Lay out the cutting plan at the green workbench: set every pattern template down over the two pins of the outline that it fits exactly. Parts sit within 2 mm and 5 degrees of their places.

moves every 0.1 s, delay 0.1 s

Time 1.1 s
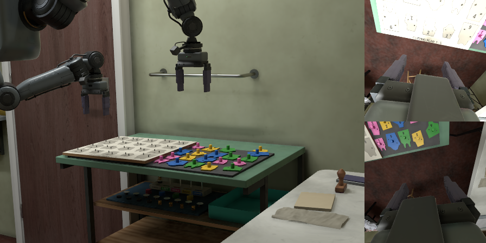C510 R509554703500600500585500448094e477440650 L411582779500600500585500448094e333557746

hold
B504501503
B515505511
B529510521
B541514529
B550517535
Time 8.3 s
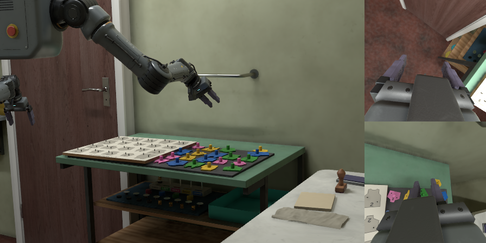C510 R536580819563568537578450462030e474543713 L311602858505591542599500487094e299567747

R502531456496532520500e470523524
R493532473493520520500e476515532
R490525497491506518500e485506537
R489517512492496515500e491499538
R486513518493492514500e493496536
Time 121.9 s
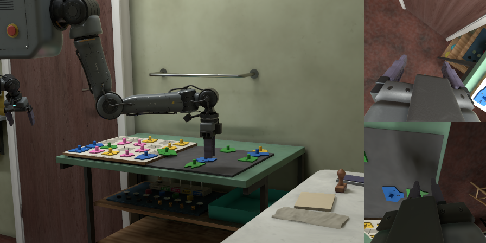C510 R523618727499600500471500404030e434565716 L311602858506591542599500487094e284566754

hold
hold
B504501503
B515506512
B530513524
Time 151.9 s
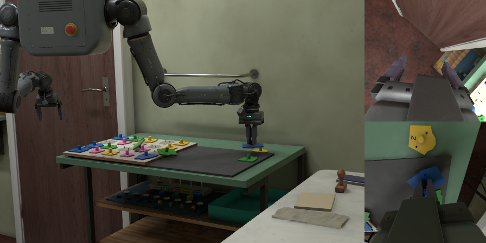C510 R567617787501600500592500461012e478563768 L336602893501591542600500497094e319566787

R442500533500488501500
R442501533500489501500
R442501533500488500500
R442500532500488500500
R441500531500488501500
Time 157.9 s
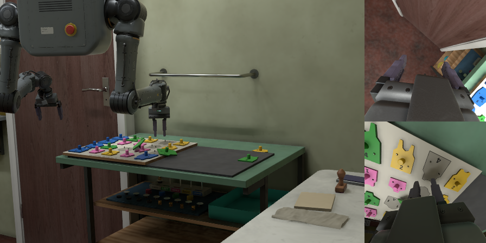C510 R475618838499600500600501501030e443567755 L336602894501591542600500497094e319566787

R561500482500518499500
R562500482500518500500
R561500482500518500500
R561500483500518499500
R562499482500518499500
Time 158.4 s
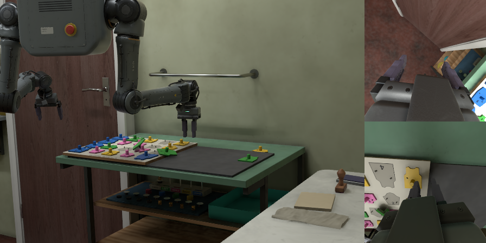C510 R509618828499600501594501467030e446567762 L336602894501591543600500497094e319566787

R561499482500517499500
R561500482499517500500
R561500482499518500500
R562499482500518499500
R561499482500517499500
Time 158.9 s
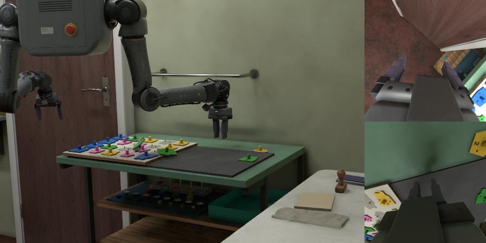C510 R543618818499600500578501437030e463566771 L336602894501591543600500497094e319566787

R559500479500518499500
R557500476500518499500
R551504476500516499500
R542510480500514499500
R531514489500510500500
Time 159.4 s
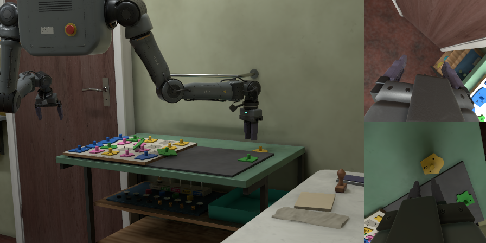C510 R573619807500600500554500416030e487559775 L336602893501591542600500497094e319566787

R520514502500505500500
R511510508
R504505505
hold
hold
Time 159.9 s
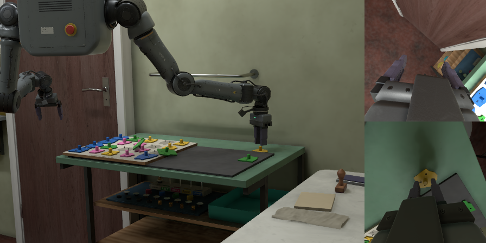C510 R581624807500600500548501412030e498553777 L336602894501591542600500497094e319566787

hold
R499508500
R498516500500500500470
R498513500
R500507500
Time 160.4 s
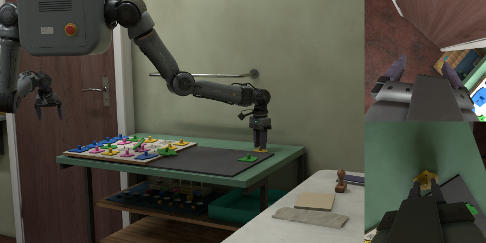C510 R581628807500600500548501412030e498553777 L336602893501591542600500497094e319566787

hold
hold
hold
hold
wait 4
Re498500507
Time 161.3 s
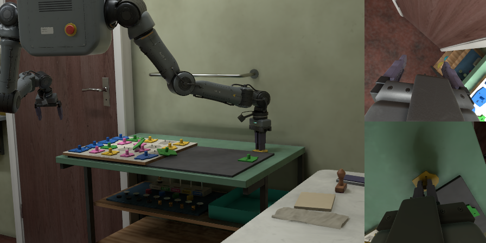C510 R581629807500600500548500412012e498553777 L336602894501591542600500497094e319566787

hold
Re498499510
R500499500
R499492501e497500505
R496482500499499500500
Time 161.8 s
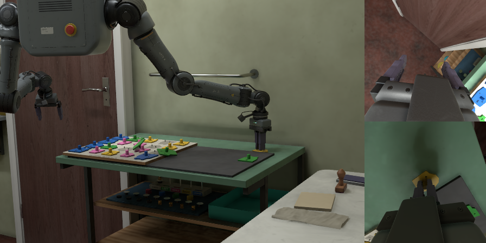C510 R581629807500600501548501412012e497552781 L336602894501591542600500497094e319566787

R483472501500491500500
R467468501500482500500
R451478506500476500500
R442490512500473501500
R438498513499471501500
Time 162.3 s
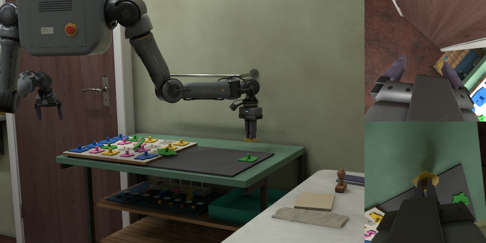C510 R568616808501600500567500426012e483561775 L336602893501591542600500497094e319566787

R437500511500471500500
R436501510500471501500
R436501510500471501500
R437501510500471500500
R437501510500471500500
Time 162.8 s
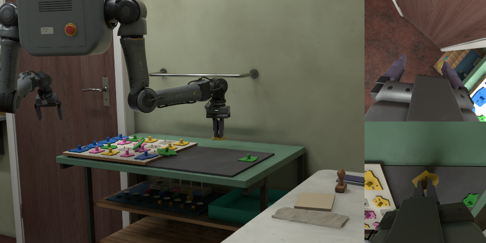C510 R533615814500600500596500471012e458567764 L336602894501591542600500497094e319566787

R437501510500471501500
R437501510500471501500
R438500510500472501500
R437500510500472500500
R438501510500471500500
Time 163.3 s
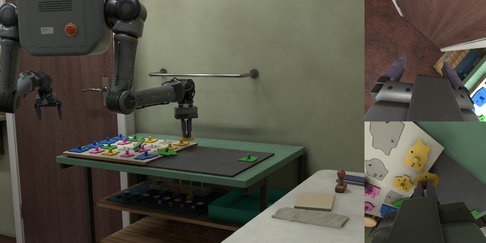C510 R499615819500600500597500525012e440565750 L336602894501591542600500497094e319566788

R440503510500472501500
R447506509500475501500
R457509507500480501500
R474512504500487501500
R488513502500494500500
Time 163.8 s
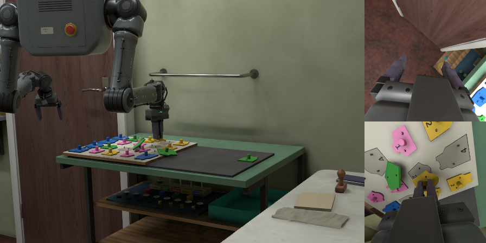C510 R469618823500600500574500567012e441563737 L336602894501591542600500497094e319566787

R496508501500498500500
hold
hold
hold
hold
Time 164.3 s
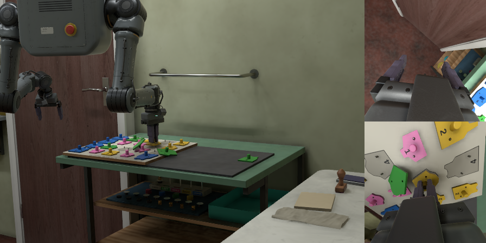C510 R465621823500600500570500571012e443563736 L336602894501591542600500497094e319566787

hold
R501501500
R501502500
R501504500
R500505500
R500506501
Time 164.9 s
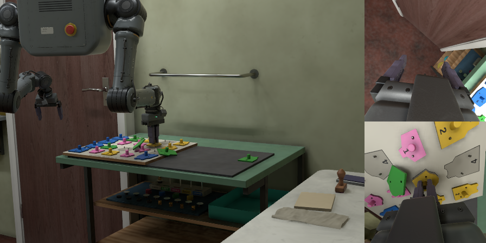C510 R466622823500600500570500571012e443563736 L336602894501591542600500497094e319566787

R500506500
R500503500
hold
hold
R500500500500500500518
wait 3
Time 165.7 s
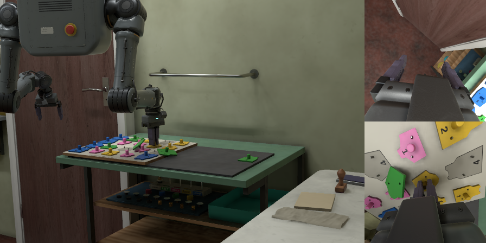C510 R466624823500600500570500571012e444563736 L336602894501591542600500497094e319566787

hold
hold
R502497500500501500500
R506490500500503500500
R519485500500511500500
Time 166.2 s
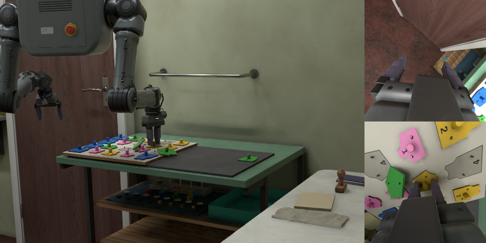C510 R466624823500600500571500571030e444563736 L336602894501591542600500497094e319566787

R539485499500525500500
R554490497500536500500
R566496493500541499500
R565498488500542499500
R562500484500542499500
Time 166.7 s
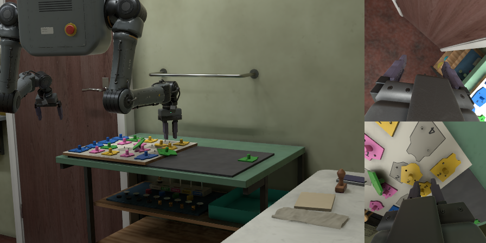C510 R488617822499600500596501529030e439565746 L336602894501590543600500497094e319566787

R561500480499542499500
R562500475499543499500
R560500470500543499500
R555500466500542499500
R551500462500542500500
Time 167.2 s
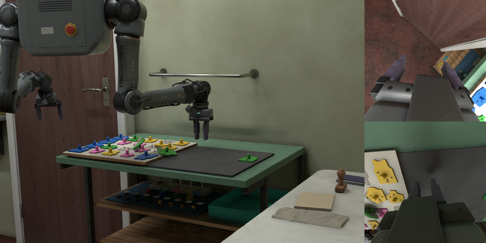C510 R521618811500600500587501451030e448567757 L336602894501591543600500497094e319566787

R549500457499543500500
R546500453499542499500
R542500450499542499500
R537500447500542500500
R534500446500542500500
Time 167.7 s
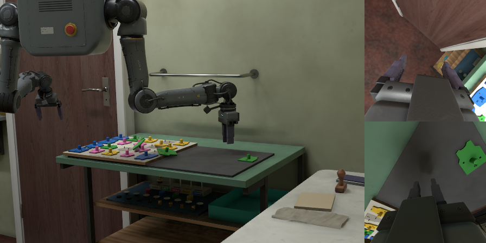C510 R547618787500600500525500403030e462567761 L336602894501591542600500497094e319566787

R529502448499539500500
R523505455499533499500
R515508467499524499500
R508510481499514500500
R503508491500506500500
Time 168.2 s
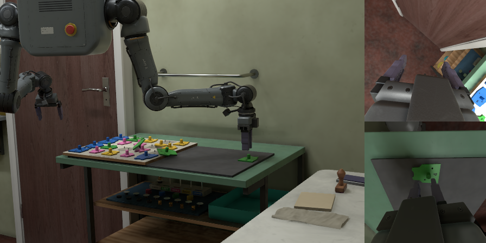C510 R562620762500600500460500408030e474565761 L336602893501591542600500497094e319566787

hold
R500501500
hold
hold
R500508500
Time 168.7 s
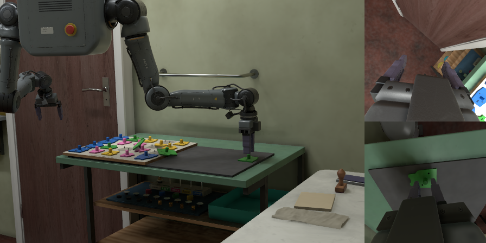C510 R563622760500600501455500411030e475564761 L336602894501591542600500497094e319566787

R500515500500500500470
R499513501
R500507501
R500503500
R500501500
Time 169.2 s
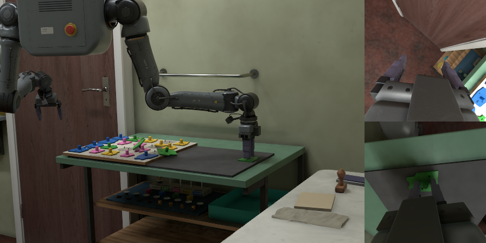C510 R563627760500600501455500411030e475564764 L336602894501591542600500497094e319566787

hold
hold
hold
hold
R499493501
R498484504500498500500
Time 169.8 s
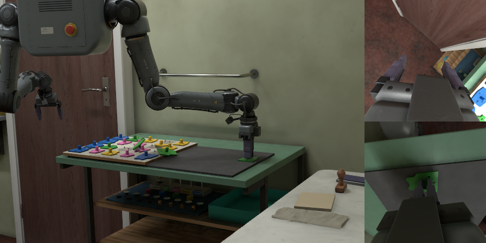C510 R563627760500600501455500411012e475564764 L336602894501591542600500497094e319566787

R491476514500485500500
R482473526500471500500
R473482538500463500500
R467492545500459500500
R465498547500456501500
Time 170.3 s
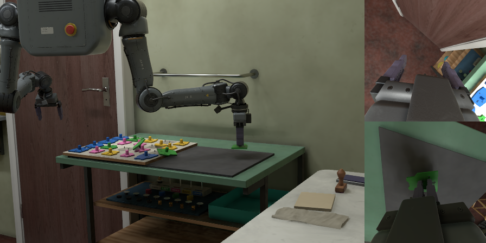C510 R554616773500600500499500400012e467566759 L336602893501591542600500497094e319566787

R465500546500456501500
R465500545500457500500
R463500545501457500500e479501497
R462500544501457501500e482500497
R462500543500457500500e484499498
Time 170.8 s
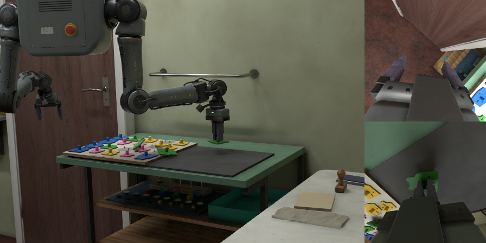C510 R533616798500600500573500432012e453567758 L336602894501591542600500497094e319566787

R461500543500457500500e486499499
R460501542500457501500e490500500
R460500541501457501500e492500501
R460500540501457500500e494500501
R458500540500457500500
